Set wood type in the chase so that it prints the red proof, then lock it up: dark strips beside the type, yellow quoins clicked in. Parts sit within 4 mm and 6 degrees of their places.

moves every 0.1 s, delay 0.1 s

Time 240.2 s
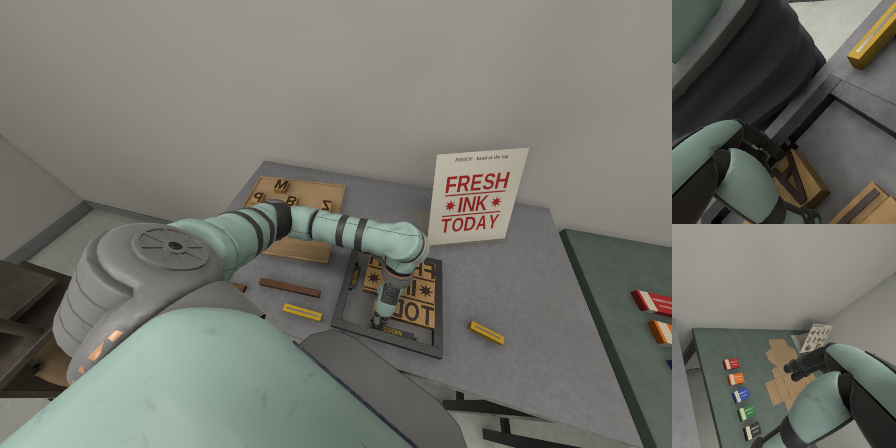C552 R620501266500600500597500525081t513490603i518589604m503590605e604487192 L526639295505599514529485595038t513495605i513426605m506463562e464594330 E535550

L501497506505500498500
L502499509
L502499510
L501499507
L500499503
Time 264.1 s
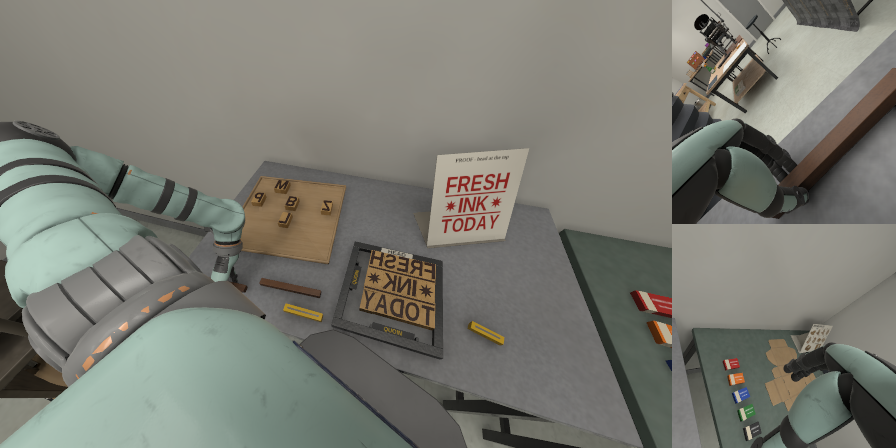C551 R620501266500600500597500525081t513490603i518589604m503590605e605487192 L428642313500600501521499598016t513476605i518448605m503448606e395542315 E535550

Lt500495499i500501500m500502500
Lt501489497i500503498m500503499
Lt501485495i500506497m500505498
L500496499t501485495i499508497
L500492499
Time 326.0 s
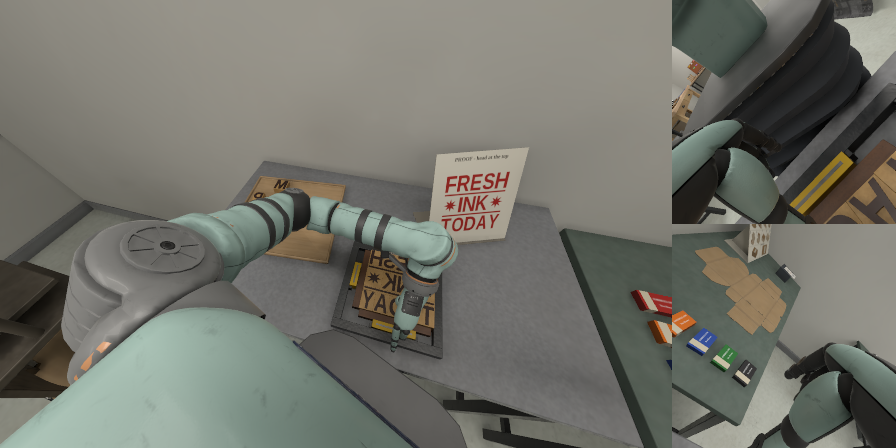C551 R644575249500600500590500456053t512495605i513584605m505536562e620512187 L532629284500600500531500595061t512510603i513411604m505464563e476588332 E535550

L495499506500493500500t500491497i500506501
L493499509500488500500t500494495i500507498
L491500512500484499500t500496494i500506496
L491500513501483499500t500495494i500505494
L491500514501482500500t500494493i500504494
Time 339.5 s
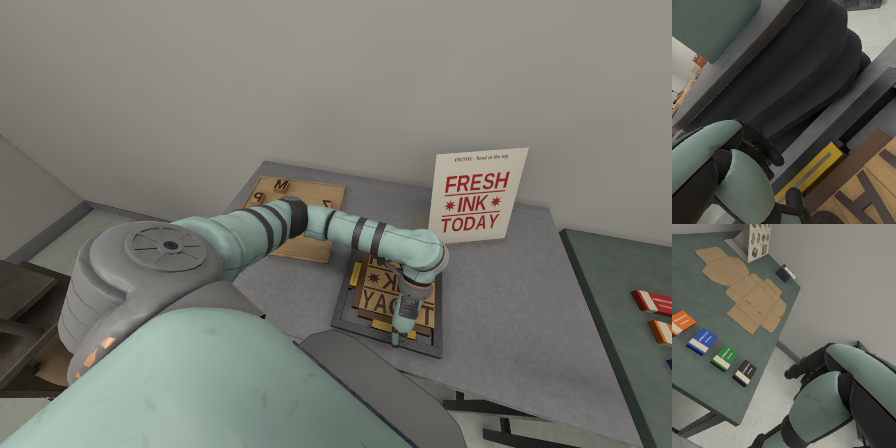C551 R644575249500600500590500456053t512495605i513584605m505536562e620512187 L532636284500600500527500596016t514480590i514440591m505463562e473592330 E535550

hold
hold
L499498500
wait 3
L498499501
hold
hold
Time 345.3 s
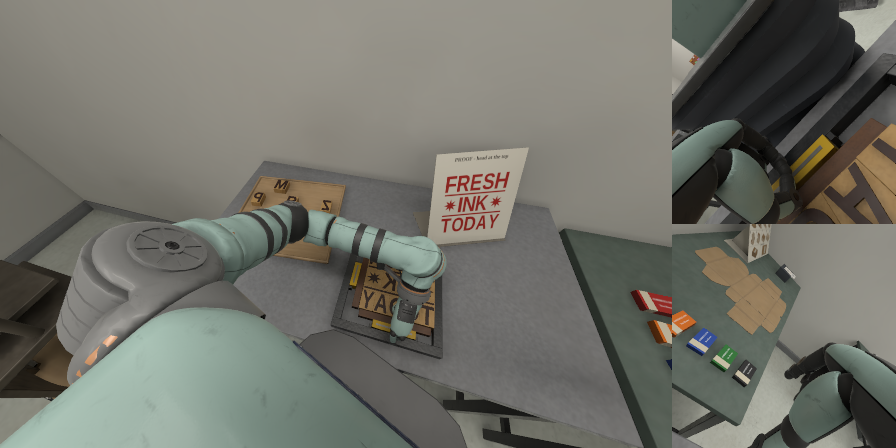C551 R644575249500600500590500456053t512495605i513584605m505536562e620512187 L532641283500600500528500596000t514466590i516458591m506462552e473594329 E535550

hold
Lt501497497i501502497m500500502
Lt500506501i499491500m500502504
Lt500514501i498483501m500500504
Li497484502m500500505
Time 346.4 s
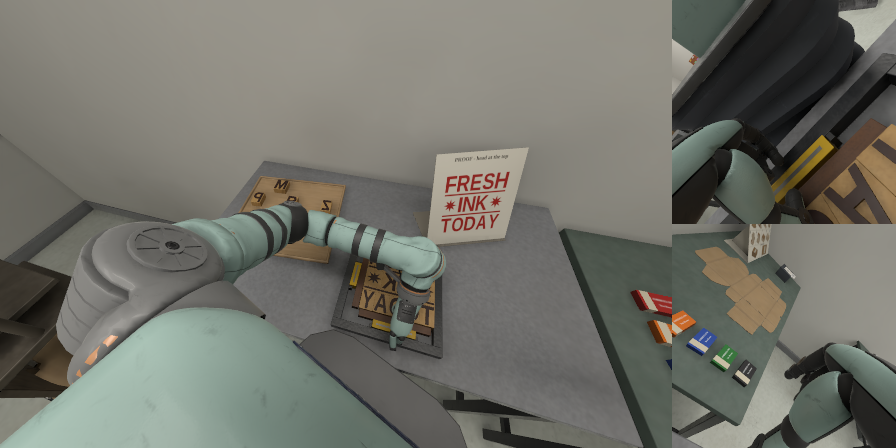C551 R644575249500600500590500456053t512495605i513584605m505536562e620512187 L532641283500600500528500596017t514481590i514440591m506464562e473594329 E535550

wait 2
Lt500497501i500505500
hold
Lt501496500i501505500
Li501505500
Lt500497500i500505500
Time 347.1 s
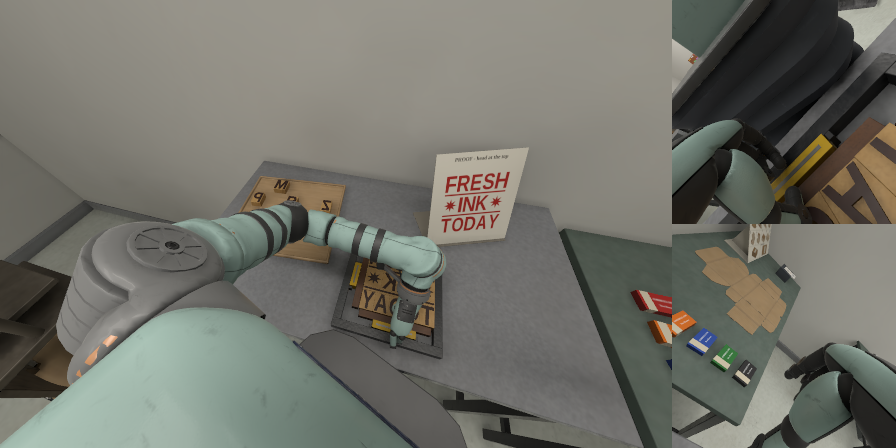C551 R644575249500600500590500456053t512495605i513584605m505536562e620512187 L532641284501600501528499596011t514479590i515445592m506464562e473594329 E535550

Lt500497500i500505500
Lt500497501i500499500
Lt500497500i500499500
Lt500496500
Lt500501500i500501500
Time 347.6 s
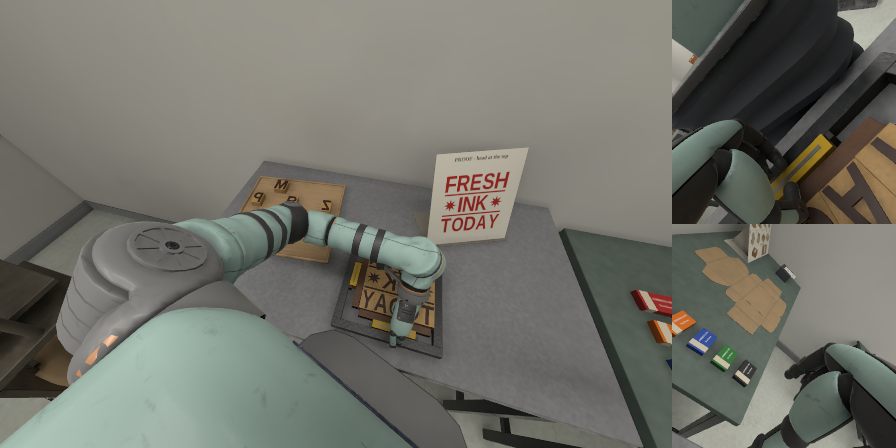C551 R644575249500600500590500456053t512495605i513584605m505536562e620512187 L532641284500600500528500596006t514474590i515447592m506464562e473595329 E535550

Lt501499499i501504498m500500499
Li501505498m500500498
Lt501498499m500500497
Lm500500497
Lt500497499
Lm500500498
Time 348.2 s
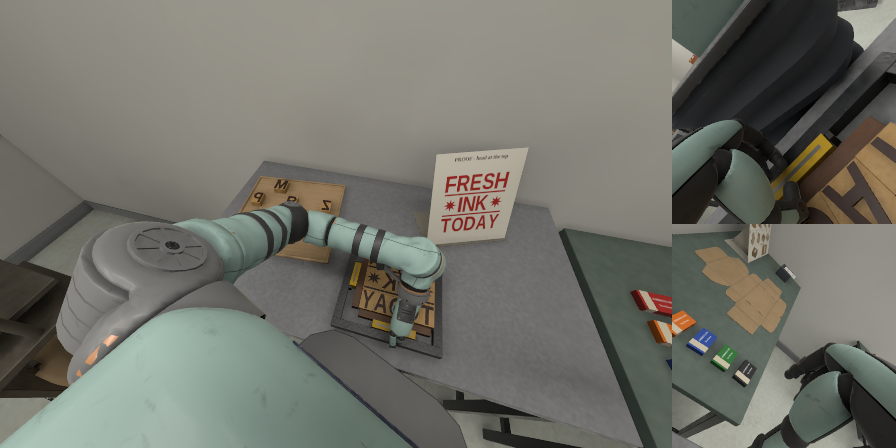C551 R644575249500600500590500456053t512495605i513584605m505536562e620512187 L532641284500600500528500596006t515475590i515448591m506464560e473595329 E535550

hold
L499499500
L499497500
L498496500
Lt500496499i500505498m500499499
Li501506498m500499498
Lt501495498i501507497
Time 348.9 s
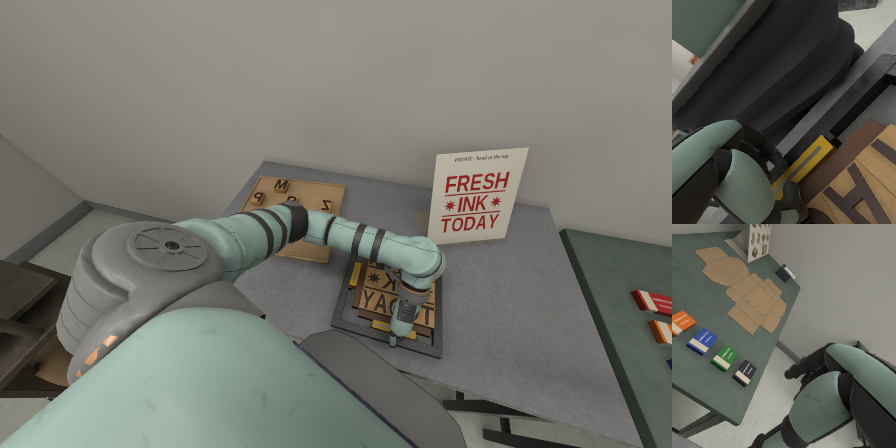C551 R644575249500600500590500456053t512495605i513584605m505536562e620512187 L532641283500600500528500596006t514474590i515448592m506464557e473594329 E535550

L499498500t501494498m500500498
Lt501497499i501504498m500500499
L499497500t500500499i500499500m500500501
L499494500t500501500
L499492500t499502500i499498500
L498488500t499507501i499492500m500500503
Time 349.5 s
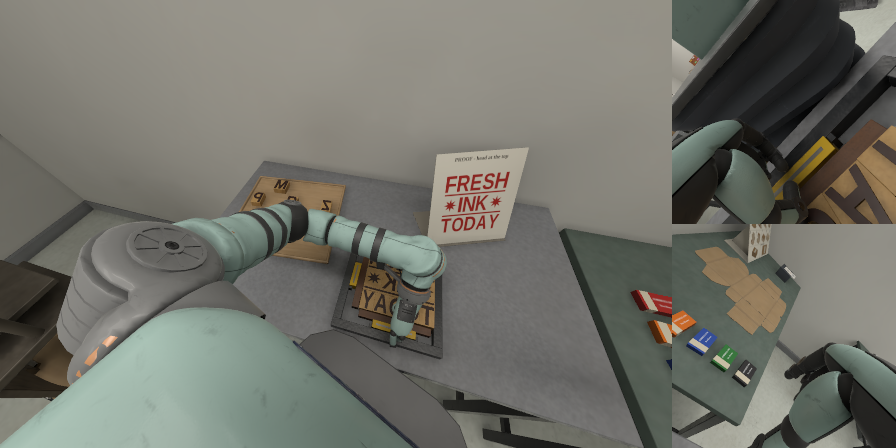C551 R644575249500600500590500456053t512495605i513584605m505536562e620512187 L532640283500600500528500596006t514474590i515448592m506463556e473594329 E535550

L497481500t499512501i499487499m500500504
L493476504t498516502i498484500m500500505
L487473510t499517507i499483507
L480471515t500515511i499483513
L473470520t501518510i500486511
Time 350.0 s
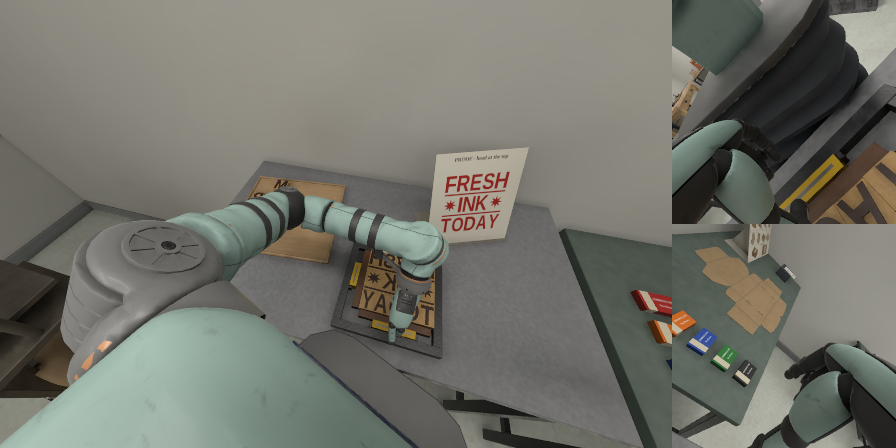C551 R644575249500600500590500456053t512495605i513584605m505536562e620512187 L529629286501600501528499596032t512491594i513430594m506463561e471587334 E535550

L470471523i501490504m500500501
L469471524t500507501i501494500e468476513
L468473525t499503499e466476510
L467474525e464474509
L467476525
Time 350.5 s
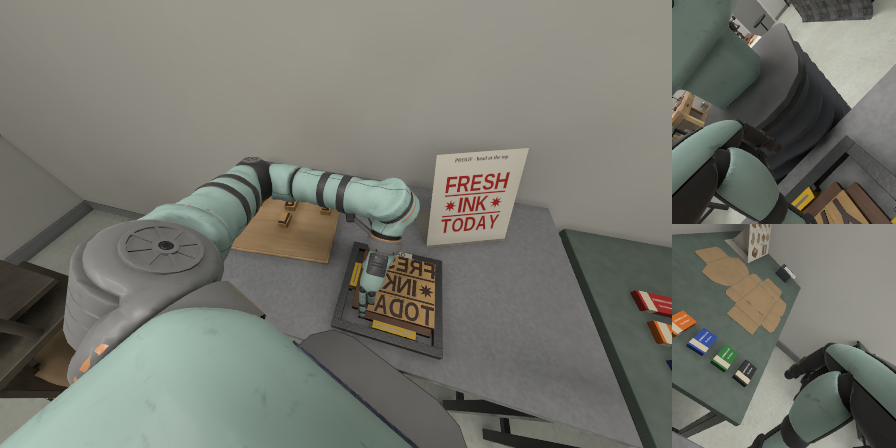C551 R644575249500600500590500456053t512495605i513584605m505536562e620512187 L514614298501600500527499596059t513509604i513411604m506463562e455574342 E535550

L469478524t500501500
L475482519
L483488512
L491493507
L496496503
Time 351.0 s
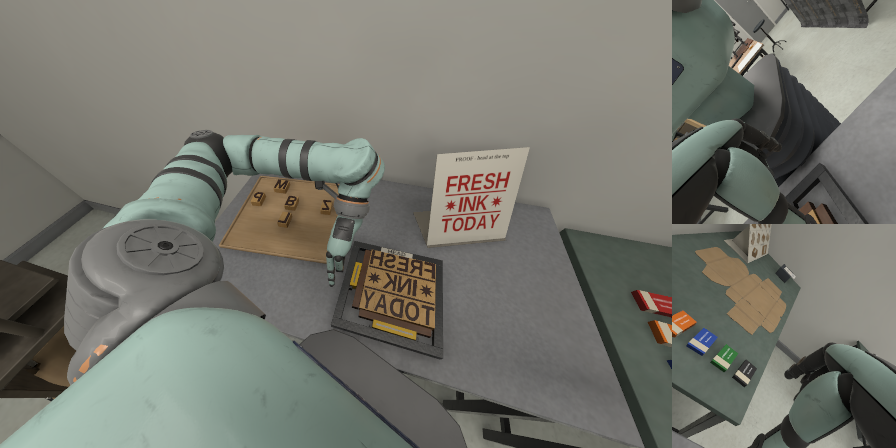C552 R644574249500600500590500456053t512495605i513584605m505536562e620512186 L500603309501600500527500596061t513511603i513411604m506463562e438561343 E535550

hold
hold
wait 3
L499500499
hold
hold
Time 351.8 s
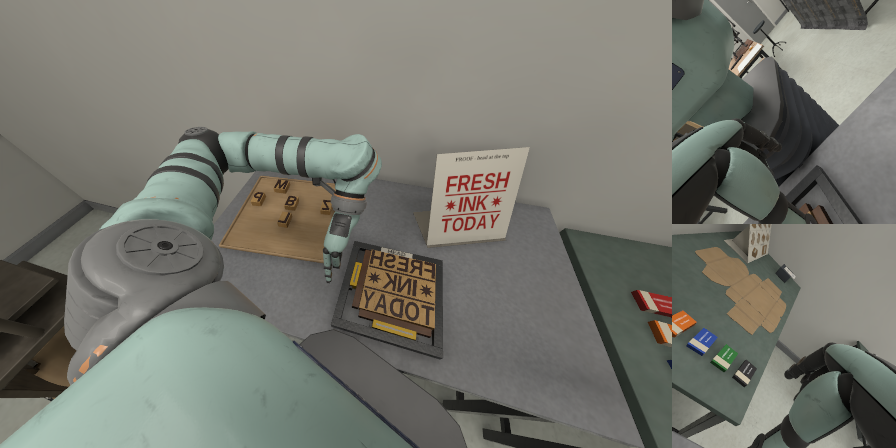C552 R644574249500600500590500456053t512495605i513584605m505536562e620512187 L499603310500600500528500596061t513511603i513411604m506463562e437560343 E535550

hold
hold
hold
hold
hold
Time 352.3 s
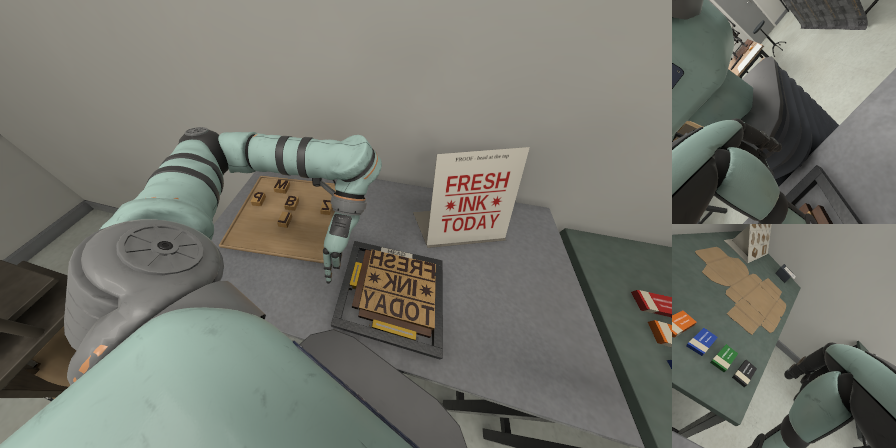C552 R644574249500600500590500456053t512495605i513584605m505536562e620512187 L499603310500600500528500596061t513511603i513411604m506463562e437560343 E535550

hold
hold
hold
hold
hold
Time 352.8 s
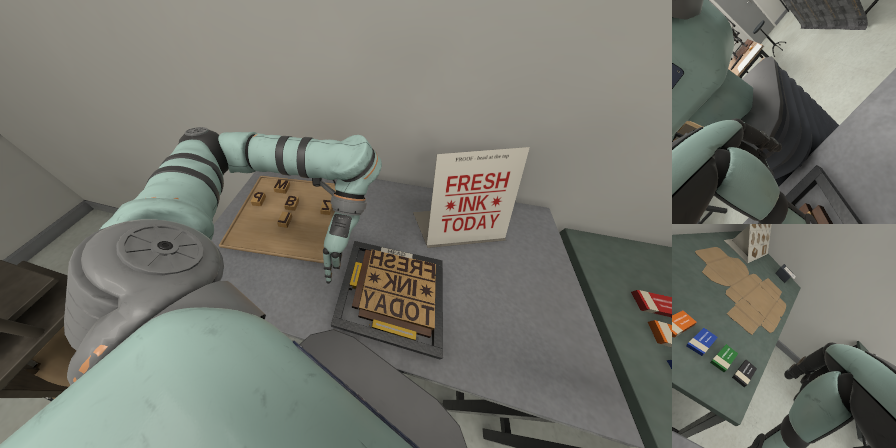C552 R644574249500600500590500456053t512495605i513584605m505536562e620512187 L499603310500600500528500596061t513511603i513411604m506463562e437560343 E535550

done
